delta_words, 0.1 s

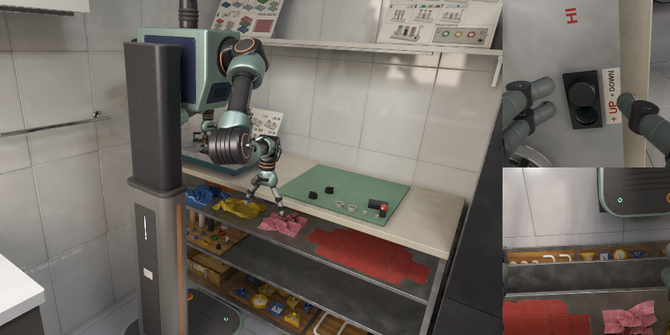R 77 578 1177, 0 100 0, -82 0 57, 126, tips 0 -75 146, 12 74 147, -12 74 147. L -202 548 1798, 1 100 4, -70 3 -71, 52, tips 0 35 146, 12 -34 147, -12 -34 147. Base. Camera 1446, 2 34 94, 100 -5 0

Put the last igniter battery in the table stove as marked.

R right 0i500500500m500500500 L right 2 up 11 near 25 tipnear 1 ccw 1 tipleft 1 open 1t500500500i500500500m500500500 B500500500
